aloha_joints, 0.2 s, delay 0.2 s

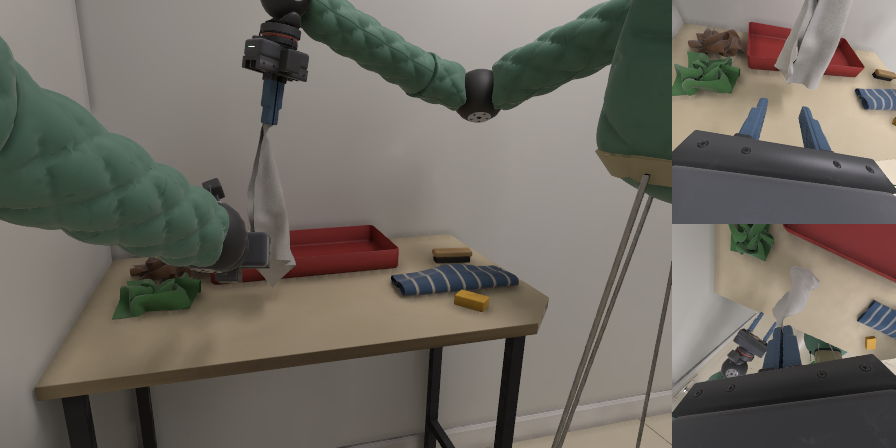R joints 65 7 -67 100 68 -100 76, 667 237 367, 0 20 -98, 13 -97 -20, 2. L joints 30 80 -72 123 -34 -9 94, 596 346 147, 68 -56 -47, -64 -77 0, 45. Torso joints 865. Base. Camera -55 697 417, 73 -62 -28, -65 -76 0
[0.521, 1.388, -1.261, 2.139, -0.586, -0.162, 1.643, 0.41, 1.142, 0.116, -1.167, 1.738, 1.192, -1.754, 1.329, 0.02, 0.865, 0.000, 0.000, 0.000]

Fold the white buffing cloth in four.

[0.551, 1.385, -1.286, 2.139, -0.559, -0.165, 1.623, 0.41, 1.142, 0.116, -1.167, 1.738, 1.191, -1.754, 1.330, 0.00, 0.865, 0.000, 0.000, 0.000]
